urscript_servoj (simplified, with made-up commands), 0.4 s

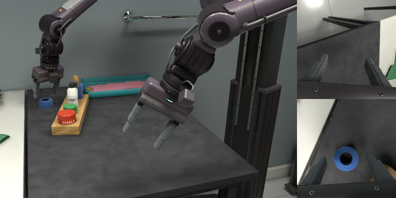R joints 69 46 -111 48 -53 -9 0, 529 -531 57, 5 -34 -94, -99 -15 0, 75. L joints 78 46 -105 90 -36 -10 1, 589 155 161, 39 -30 -87, 70 -52 49, 70. Torso joints 875. Base. Camera 999 654 487, -61 -71 -35, -77 64 2
right: servoj([1.2114, 0.7961, -1.9286, 0.8298, -0.9306, -0.1499, -0.0066])
right: rq_move(82)
left: servoj([1.3673, 0.7979, -1.8348, 1.5630, -0.6359, -0.1748, 0.0240])
left: rq_move(94)
set_torso([0.875])
set_base([0.000, 0.000, 0.0000])

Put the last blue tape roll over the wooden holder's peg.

right: servoj([1.1914, 0.7726, -1.9302, 0.7895, -0.9148, -0.1359, -0.0180])
left: servoj([1.3670, 0.7962, -1.8348, 1.5596, -0.6362, -0.1731, 0.0236])
set_base([0.000, 0.000, 0.0002])
